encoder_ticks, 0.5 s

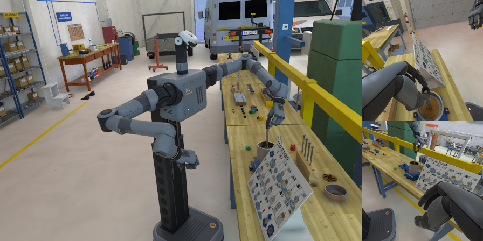R joints -39 75 35 118 123 -78 -36, 332 -381 283, -32 27 -91, 64 77 0, 24, tips 17 26 124, 25 67 125, 6 67 125, -13 40 66. L joints 75 87 -82 114 127 -46 -10, 499 190 295, -37 -24 -90, -70 71 9, 7, tips 17 -29 123, 25 -62 125, 6 -45 63, -14 -43 56. Torso joints 801. Base. Camera 977 -1193 933, -58 72 -38, 79 60 -7
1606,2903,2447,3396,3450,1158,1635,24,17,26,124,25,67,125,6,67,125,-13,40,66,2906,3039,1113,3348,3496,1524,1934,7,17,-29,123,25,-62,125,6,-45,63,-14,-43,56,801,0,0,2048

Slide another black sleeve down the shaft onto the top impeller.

1606,2903,2447,3396,3450,1158,1635,24,17,26,124,25,68,125,6,68,125,-13,40,67,2865,2986,1062,3314,3468,1590,1897,0,18,-36,122,25,-55,123,6,-45,63,-13,-43,56,801,0,0,2048
